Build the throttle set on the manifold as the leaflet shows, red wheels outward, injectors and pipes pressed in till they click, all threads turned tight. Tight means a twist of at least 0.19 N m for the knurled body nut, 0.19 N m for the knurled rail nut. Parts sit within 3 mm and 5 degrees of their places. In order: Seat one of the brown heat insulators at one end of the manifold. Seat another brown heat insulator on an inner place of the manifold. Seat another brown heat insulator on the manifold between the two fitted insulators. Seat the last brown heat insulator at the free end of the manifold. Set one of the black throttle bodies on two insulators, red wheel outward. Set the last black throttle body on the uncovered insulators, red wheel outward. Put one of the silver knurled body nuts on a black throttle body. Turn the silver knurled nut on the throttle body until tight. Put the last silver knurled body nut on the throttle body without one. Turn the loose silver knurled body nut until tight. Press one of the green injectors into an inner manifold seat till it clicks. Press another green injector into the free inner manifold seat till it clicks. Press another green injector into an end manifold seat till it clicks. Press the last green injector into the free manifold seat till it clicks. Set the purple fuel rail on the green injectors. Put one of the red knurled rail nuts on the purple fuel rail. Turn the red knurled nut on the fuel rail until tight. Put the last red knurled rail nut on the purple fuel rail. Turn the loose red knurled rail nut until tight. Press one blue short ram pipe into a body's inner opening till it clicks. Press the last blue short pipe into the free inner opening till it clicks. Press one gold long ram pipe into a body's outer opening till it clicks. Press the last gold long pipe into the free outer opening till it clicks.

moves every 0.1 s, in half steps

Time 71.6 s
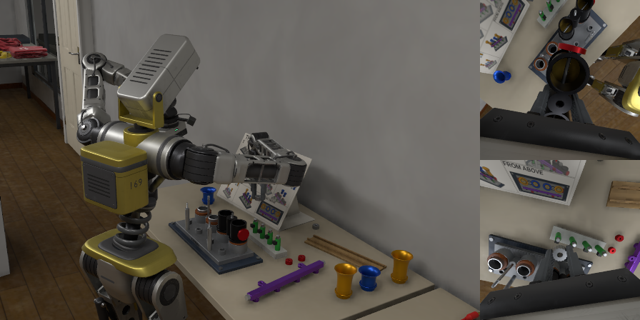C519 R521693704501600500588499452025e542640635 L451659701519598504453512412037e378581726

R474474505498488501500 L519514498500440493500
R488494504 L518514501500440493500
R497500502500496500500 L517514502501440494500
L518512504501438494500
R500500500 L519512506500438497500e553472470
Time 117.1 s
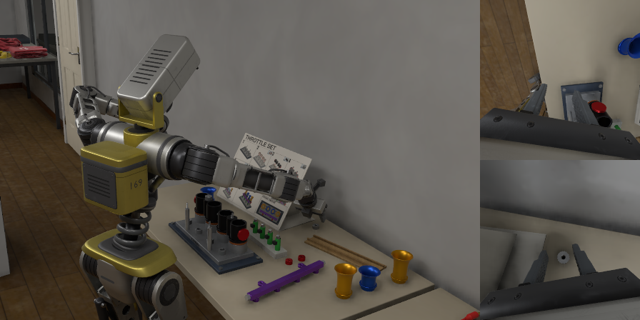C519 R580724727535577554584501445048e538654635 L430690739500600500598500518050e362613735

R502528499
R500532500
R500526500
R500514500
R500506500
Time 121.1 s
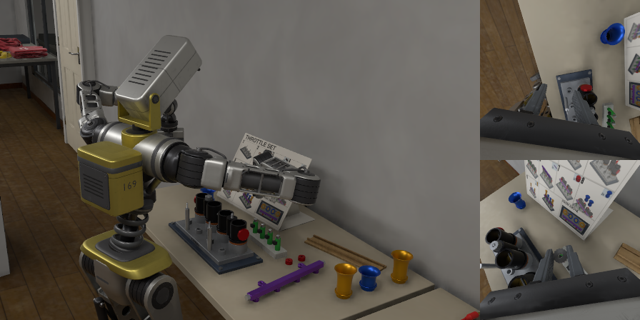C519 R524687697499577564600501501025e547639596 L441673735500600500600500508050e367608736

B486501435
R500500500 L500500500 B486501434
B487501439
B489501449
B492500463
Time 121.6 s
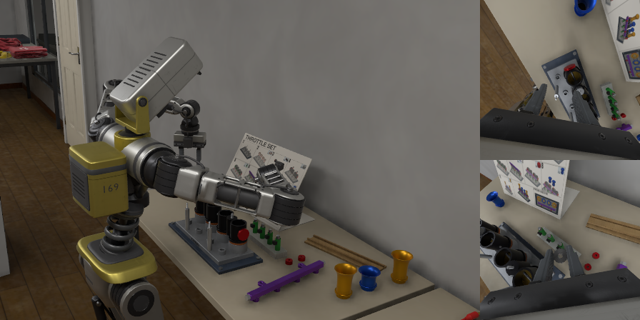C519 R533687668513576563598501479025e533639563 L460673724500600501599500486050e390608742

R499500502498500499500 B496500480
Re502492504 L499500502
R499500504
hold
L500500500
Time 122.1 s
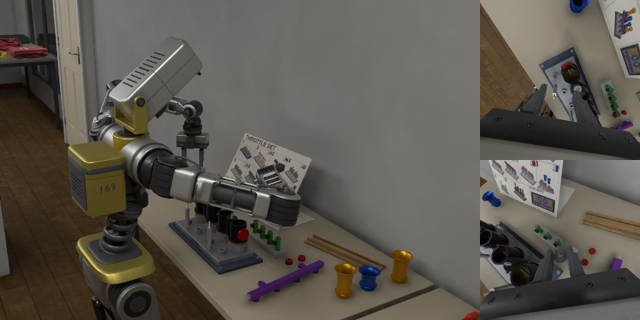C519 R533688666514577562597500477025e530638560 L462673723500600500599500484050e393608742

hold
hold
hold
L514508493500508500483
L534518484500516500500
L557532475500524500500
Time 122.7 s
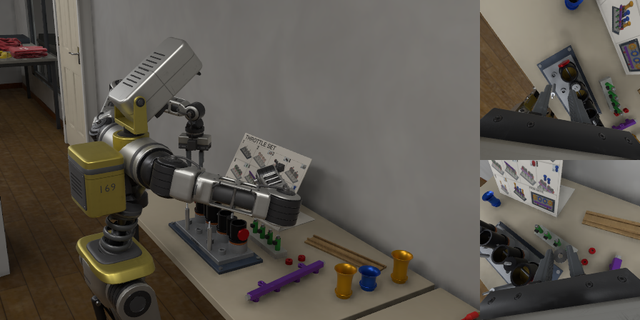C519 R533687666515577562597500477025e530638560 L465674721500600500598500478033e397608742

L572540466500530500500
L580544461500534500500
L583544461500532500500
L583542464498532499500
L583542464499532497500
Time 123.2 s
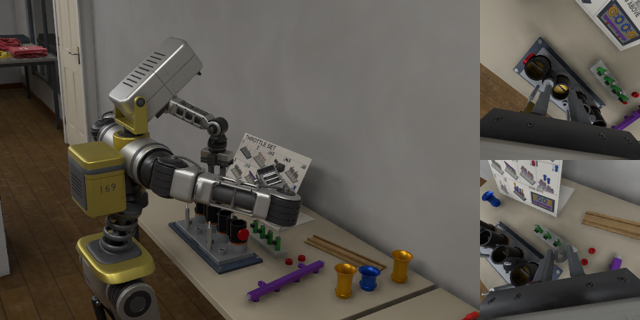C519 R533688666515577562597500477025e530638560 L486686712499600500587501450033e423610738

L583542461501532498500e588520464
L583540461501532498500e588522457
L584540462500530500500
L583540464498530499500
L582542463499530497500
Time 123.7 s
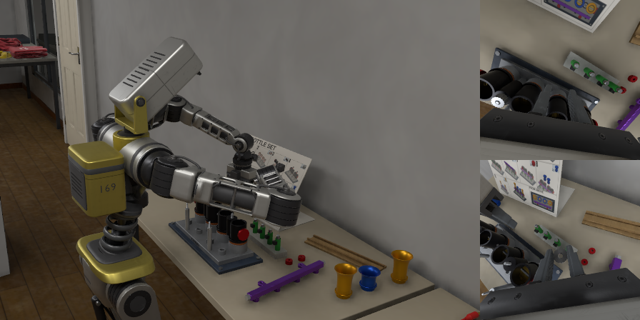C519 R533688666515577562597500477025e530638560 L509697701499600500569500427033e446618726

L581540464501530498500
L570538469501528498500
L557536475500522500500
L538532486500516500500
L522526493501510498500
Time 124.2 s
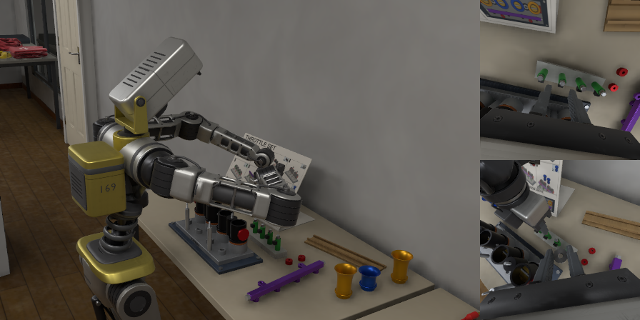C519 R533688666515577562597500477025e530638560 L526707693499600500550500414033e460630711

L508514498
hold
hold
L499498502500500500500
L500500500
hold
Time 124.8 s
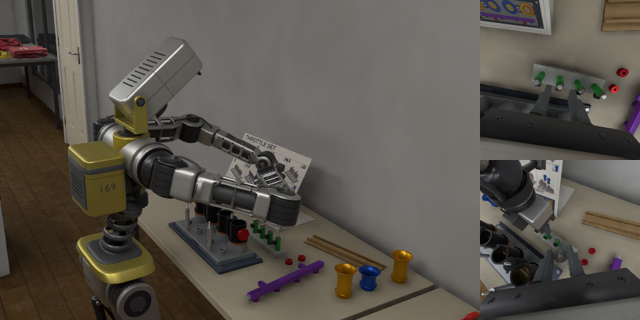C519 R533688666515577562597500477025e530638560 L527709693500600500549500413033e461631710

L500500500
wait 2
L500518500500502500500
L498536499
L497546498
L499546497
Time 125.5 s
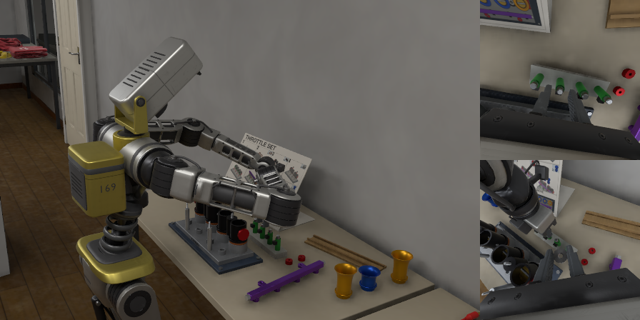C519 R533688666515577562597500477025e530638560 L527715693500600500548500412033e461635709

L501540498
L500530500
L499518502
L500508500
hold
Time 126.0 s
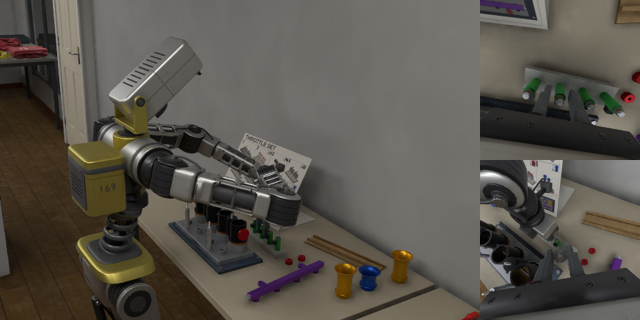C519 R533687666515577562597500477025e530638560 L527722693500600500548500412033e461639706

L500502500
hold
L500500500
L500500500498500499467
hold
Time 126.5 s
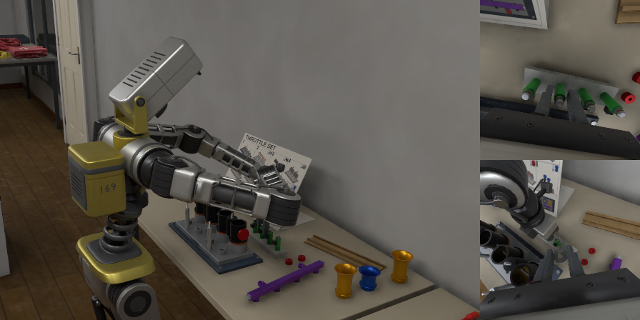C519 R533688666515577562597500477025e530638560 L527723693500600500548500412018e461640706

L500500500
hold
R497500501500498500500 L500496500
R481502507500492500500 L500478500
R460502514500486500500 L499454502
R433502523500476500500 L488426507
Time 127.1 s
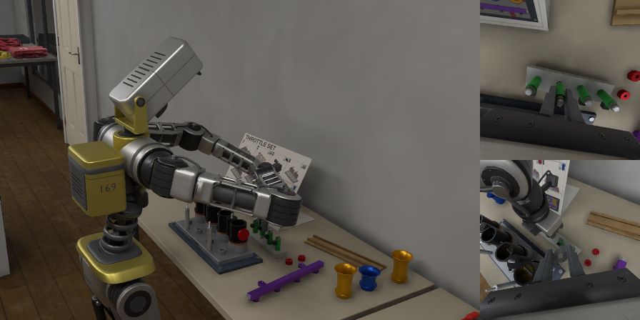C519 R529688667511577563598500483025e530639561 L527718693501600500548499412017e461636708

R412502529500468500500 L476406511
R403500532500466500500 L465396518
R405498531500468500500 L458398520
R415500528502470501500e504500545 L455400521
R430504523502474501500 L455400521e455434535
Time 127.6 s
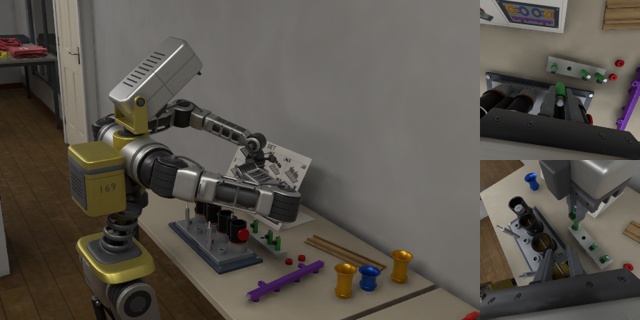C519 R505688675492577564599500512025e532641572 L517691697501600500548499412017e451619722

R452510514500482500500 L457400522
R476516508500490500500 L459400519
R491512503 L463412516
L469428515
L476454511
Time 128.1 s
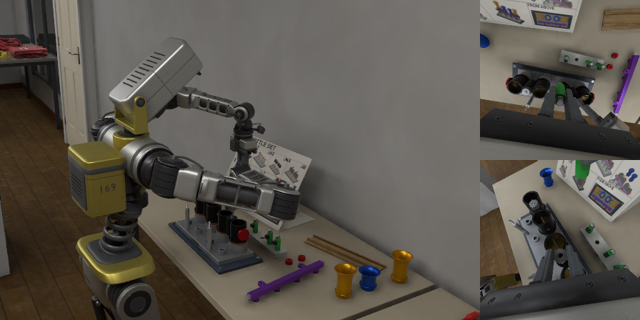C519 R498691678486576563598500521025e531642576 L507667702501600500548499412017e439605728

L484478506
L492494505
hold
hold
R501510498
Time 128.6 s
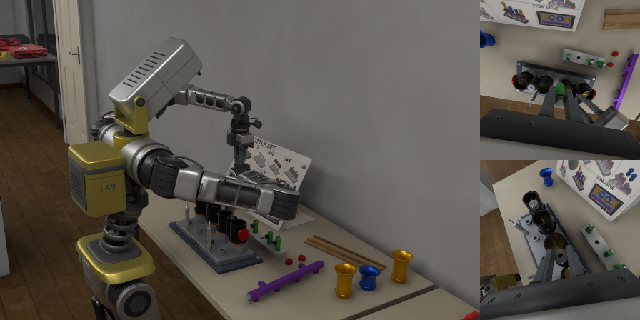C519 R498691677487576563598500521025e531642576 L505664703500600499548499412017e437604729

R502520497
R502520497
R503516499
R500514500
R500514500
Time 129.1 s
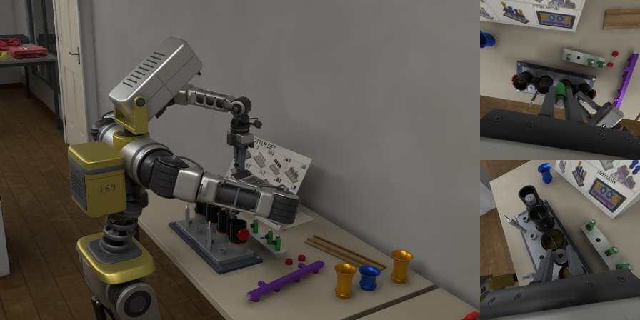C519 R499696677486576563598500521025e531645575 L505664703500600500548499412017e437604729

R500510500
R500508500
hold
hold
R500500500500500500500
hold
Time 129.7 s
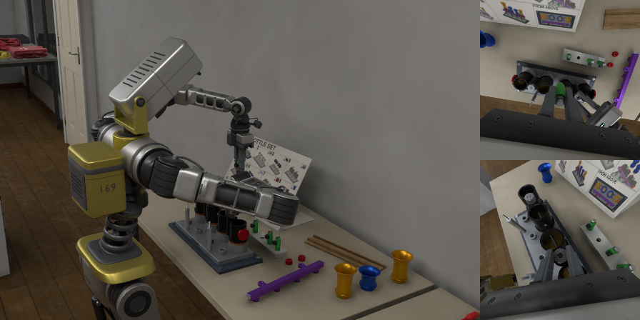C519 R499696677486576563598500521024e531645575 L505664703500600499548499412017e437604729

hold
hold
R500500500500500500524
hold
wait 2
R500494500 L493500503
